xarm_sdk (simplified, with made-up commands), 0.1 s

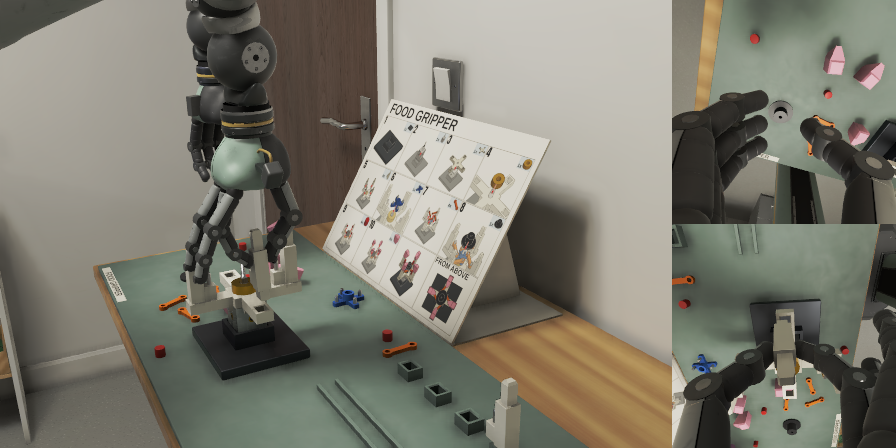R 432 -65 166, 1 -1 -100, -100 -2 -1, 11, tips 0 -15 144, 23 79 144, 0 14 146, -23 78 145. L 500 296 178, 0 1 -100, 27 -96 -1, 28, tips 0 24 145, 23 -22 146, 0 -22 146, -23 -21 146. Base. Camera 172 -856 479, 40 86 -32, 90 -43 -4
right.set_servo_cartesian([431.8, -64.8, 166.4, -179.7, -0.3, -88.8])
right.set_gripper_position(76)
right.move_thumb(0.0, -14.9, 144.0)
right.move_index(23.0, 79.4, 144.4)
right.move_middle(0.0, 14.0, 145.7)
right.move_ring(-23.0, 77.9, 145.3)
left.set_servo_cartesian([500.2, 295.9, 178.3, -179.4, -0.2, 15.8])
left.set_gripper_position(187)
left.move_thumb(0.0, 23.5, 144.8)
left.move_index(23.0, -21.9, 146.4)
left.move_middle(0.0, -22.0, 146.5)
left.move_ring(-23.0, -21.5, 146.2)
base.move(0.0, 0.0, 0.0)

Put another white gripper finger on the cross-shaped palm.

right.set_servo_cartesian([430.1, -61.7, 162.6, -179.8, 0.0, -88.7])
right.set_gripper_position(3)
right.move_thumb(0.0, 8.1, 132.0)
right.move_index(23.0, 77.5, 145.1)
right.move_middle(0.0, -21.9, 124.8)
right.move_ring(-23.0, 77.8, 145.4)
left.set_servo_cartesian([500.5, 295.4, 178.7, -179.4, -0.2, 15.7])
left.set_gripper_position(189)
left.move_thumb(0.0, 23.4, 144.9)
left.move_index(23.0, -21.5, 146.4)
left.move_middle(0.0, -21.9, 146.5)
left.move_ring(-23.0, -21.7, 146.2)
base.move(0.0, 0.1, 0.0)
